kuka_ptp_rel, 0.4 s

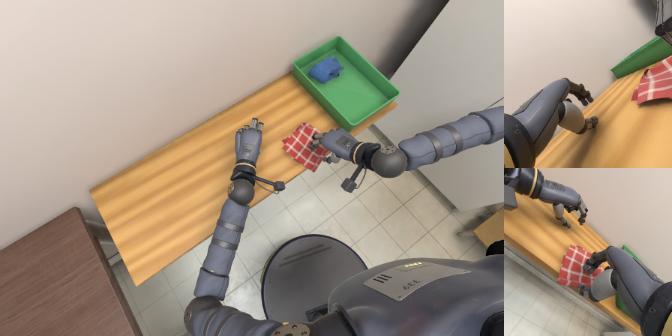R joints 73 41 -100 130 17 -68 81, 457 -52 38, 19 8 -98, 90 39 21, 32, tips 15 23 125, 23 70 126, 6 70 125, -10 40 66, -22 40 59. L joints 12 32 -33 106 -2 -17 36, 588 108 30, 65 -33 -68, -61 30 -73, 30, tips 15 -24 124, 23 -69 125, 7 -70 125, -10 -40 66, -21 -39 60. Torso joints 637. Base. Camera 228 238 751, 33 -10 -94, -32 -95 -1

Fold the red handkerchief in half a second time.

R: PTP_REL {A1 -1.99, A2 5.56, A3 -1.23, A4 3.80, A5 -12.92, A6 6.66, A7 1.90}
R: GRIP(31.5)
L: PTP_REL {A1 0.00, A2 -0.04, A3 -0.01, A4 -0.05, A5 -0.03, A6 0.02, A7 -0.02}
L: GRIP(30.4)
